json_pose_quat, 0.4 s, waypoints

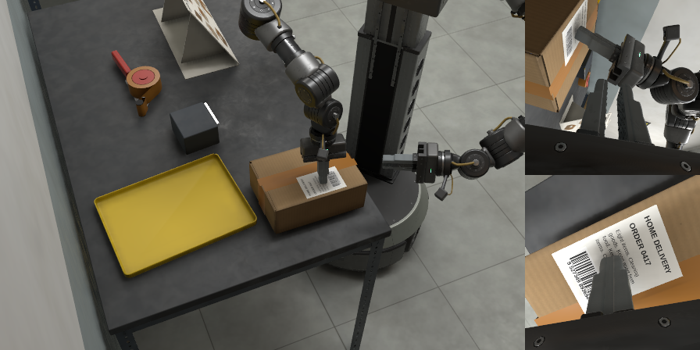R 548 68 119, 19 15 -97, 62 -79 0, 0. L 480 211 196, 36 -93 -11, 9 -8 99, 12. Base. Camera 1532 475 1397, -55 -33 -77, -50 87 -2
{"right": {"position": [0.548, 0.068, 0.119], "rotation": [0.040, -0.938, -0.325, -0.117], "gripper": 0.000}, "left": {"position": [0.480, 0.211, 0.196], "rotation": [0.660, 0.727, 0.156, 0.102], "gripper": 0.012}, "base": [0.000, 0.000, 0.000]}

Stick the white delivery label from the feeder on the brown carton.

{"right": {"position": [0.520, 0.093, 0.121], "rotation": [0.040, -0.938, -0.326, -0.116]}, "left": {"position": [0.480, 0.211, 0.194], "rotation": [0.661, 0.729, 0.152, 0.096]}, "base": [0.000, 0.000, 0.001]}
